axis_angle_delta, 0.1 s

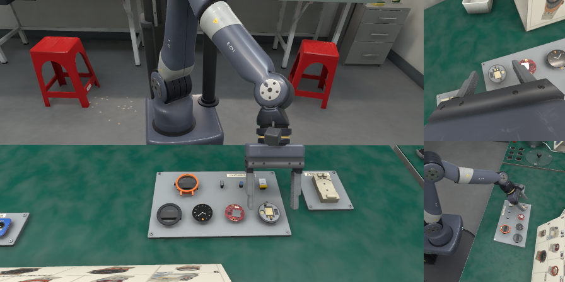R 578 164 53, 65 -10 -75, -16 -99 0, 79. Camera 861 -35 513, -71 16 -68, 19 98 4

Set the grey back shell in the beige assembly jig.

position: 0.0 0.0 -1.1; rotation: -0.13 0.12 0.98 0.5; gripper: 6.2
